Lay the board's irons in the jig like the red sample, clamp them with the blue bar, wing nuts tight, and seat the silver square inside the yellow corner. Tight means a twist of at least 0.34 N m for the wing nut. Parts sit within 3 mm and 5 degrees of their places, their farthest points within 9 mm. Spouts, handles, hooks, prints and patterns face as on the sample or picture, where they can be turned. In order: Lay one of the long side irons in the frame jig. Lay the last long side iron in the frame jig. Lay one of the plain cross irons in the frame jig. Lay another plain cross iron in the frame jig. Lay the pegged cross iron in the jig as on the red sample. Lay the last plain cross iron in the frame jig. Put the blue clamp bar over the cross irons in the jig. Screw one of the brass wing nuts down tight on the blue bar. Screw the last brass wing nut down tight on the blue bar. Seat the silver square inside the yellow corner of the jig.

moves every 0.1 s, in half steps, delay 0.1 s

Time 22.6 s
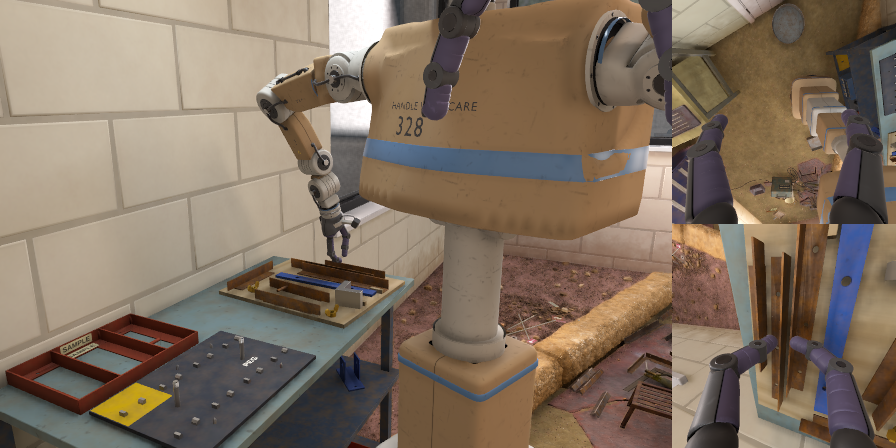C514 R503615605520594529449535421014t500484646i500515647e467500565 L529500325500600500436500577126t500575646i500426647e574435357

R502510502500500502500
hold
hold
hold
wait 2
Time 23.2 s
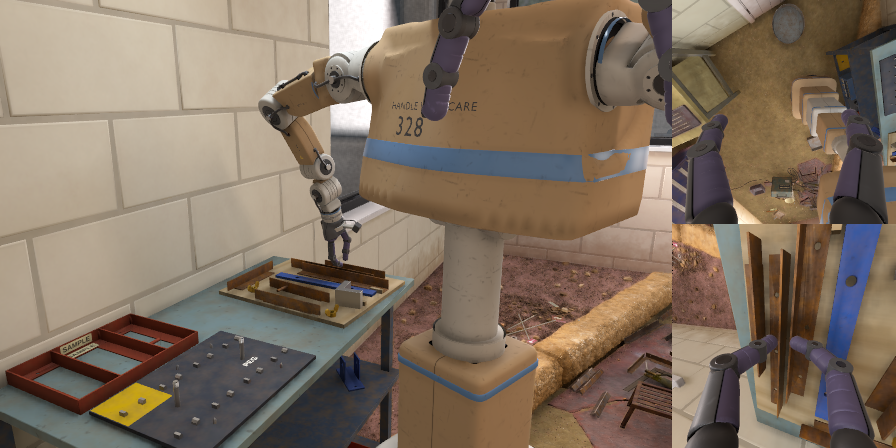C514 R503617606519594529449534421014t500484646i500515647e468504565 L529500325500600500436500577126t500575646i500426647e574435357

R504494499
hold
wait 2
R501510494
R498524490
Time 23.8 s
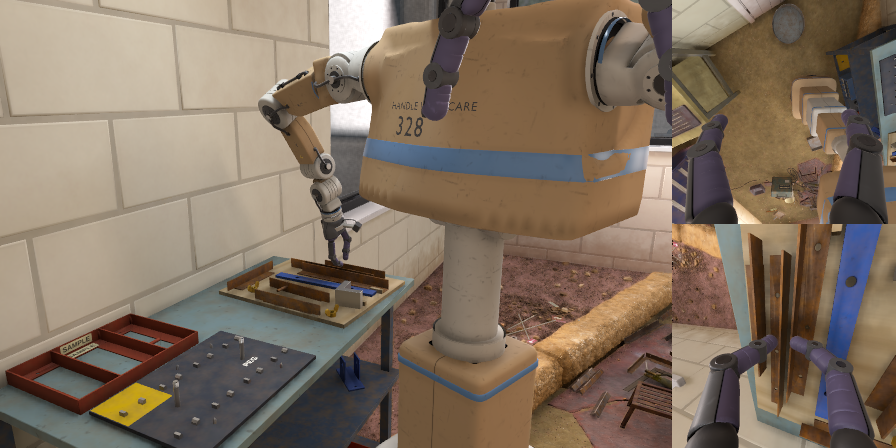C514 R503617606519594529449534421014t500484646i500515647e468503565 L529500325500600500436500577126t500575646i500426647e574435357

R499532494
R501534496
R502524498500496500500
R499512496500494500500
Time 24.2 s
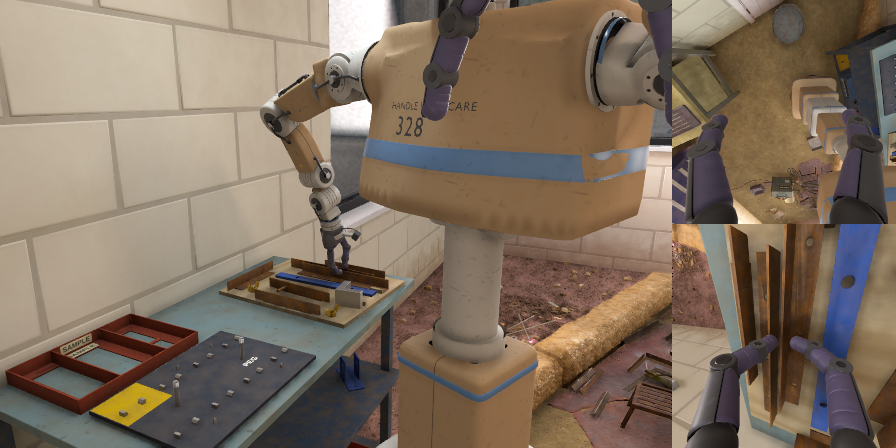C514 R503623604519594528449534421014t500484646i500515647e469509564 L529500325500600500436500577126t500575646i500426647e574435357

R499506496500494502500
R501504496500496502500
R502502498500498500500
R502502500500498500500i500495500
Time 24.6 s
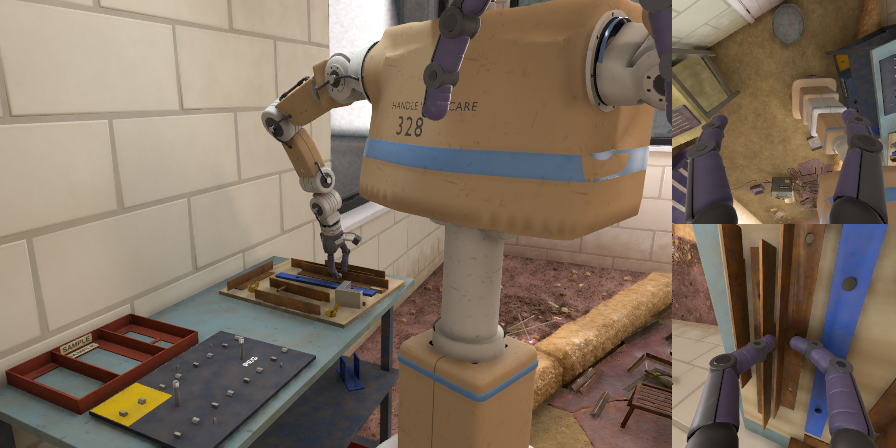C514 R502626604517594530452534419015t500483646i500515647e470511564 L529500325500600500436500577126t500575646i500426647e574435357

R502500500500496500500
R504500499500496500500i500495500
R504500499500496500500i500495500
Ri500495500
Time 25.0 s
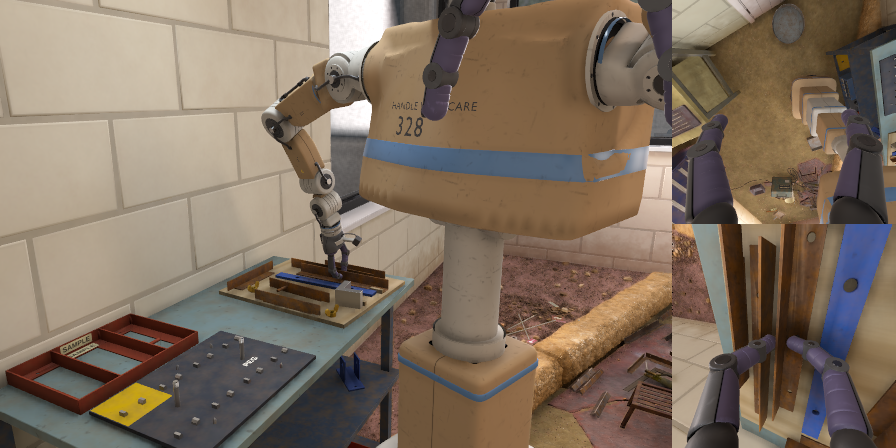C514 R502626604517594530454534418010t500484646i500510647e470512564 L529500325500600500436500577126t500575646i500426647e574435357

R502498500i500495500
Rt500509497i500489495
Rt500521491i500475485
Rt500530484i500465473
